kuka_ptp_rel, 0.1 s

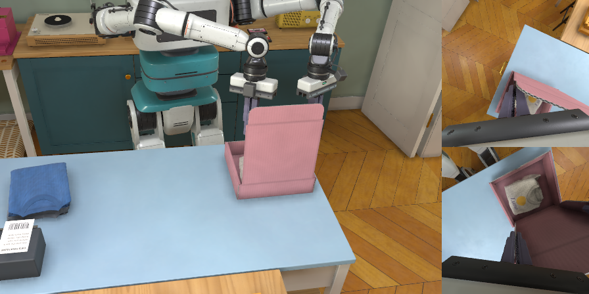R joints 115 -14 -115 61 -65 78 110, 510 90 998, 18 -8 -98, 67 74 7, 5. L joints 120 45 -121 89 106 -75 59, 547 285 998, 15 -1 -99, 37 -93 6, 5. Torso joints 357. Base. Camera 1492 -381 1788, -73 29 -62, 33 94 4

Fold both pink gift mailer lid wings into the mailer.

R: PTP_REL {A1 0.24, A2 0.80, A3 0.28, A4 1.70, A5 -0.58, A6 -0.61, A7 -1.97}
R: GRIP(12.3)
L: PTP_REL {A1 -0.12, A2 0.56, A3 0.30, A4 0.37, A5 -0.35, A6 -0.09, A7 -2.81}
L: GRIP(12.5)
